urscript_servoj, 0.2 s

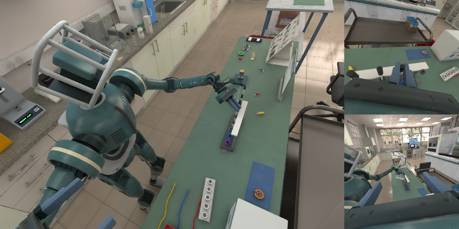R joints -16 83 69 103 -25 76 -40, 307 -333 602, 38 92 -10, 92 -36 15, 110. L joints 29 45 -10 95 -110 60 -22, 600 308 228, 72 -46 -52, -54 -84 0, 10. Torso joints 478. Base. Camera 512 -354 924, -27 60 -75, 95 28 -12
servoj([-0.2711, 1.4474, 1.2023, 1.8058, -0.4325, 1.3206, -0.6913]) # right
rq_move(0) # right
servoj([0.5145, 0.7789, -0.1741, 1.6525, -1.9174, 1.0504, -0.3830]) # left
rq_move(232) # left
set_torso([0.478])
set_base([0.000, 0.000, 0.0000])

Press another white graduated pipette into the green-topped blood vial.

servoj([-0.2738, 1.4554, 1.1978, 1.8036, -0.4306, 1.3145, -0.6946]) # right
servoj([0.4948, 0.7692, -0.1797, 1.6337, -1.9187, 1.0318, -0.4067]) # left
rq_move(254) # left
set_base([0.000, 0.000, 0.0001])
